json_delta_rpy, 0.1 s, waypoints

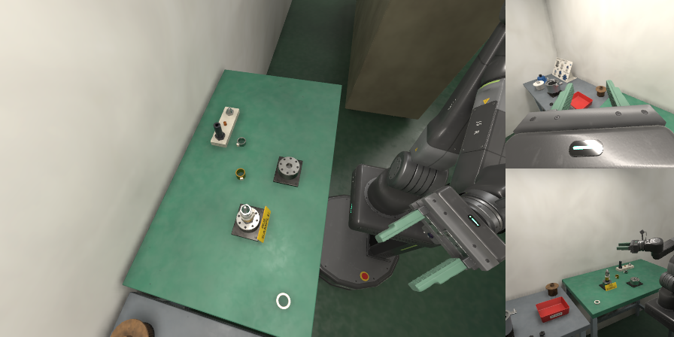R 237 324 1316, 75 66 -10, 67 -74 7, 62. Base. Camera 416 417 1683, 17 -45 -88, -96 -26 -6

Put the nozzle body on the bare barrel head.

{"arm": {"position": {"x": 69.1, "y": -58.0, "z": -18.9}, "rotation": {"roll": -5.2, "pitch": 3.0, "yaw": -15.8}, "grip": 0.54}, "base": {"forward": 0.2, "left": -0.5, "turn_left": 0.0}}
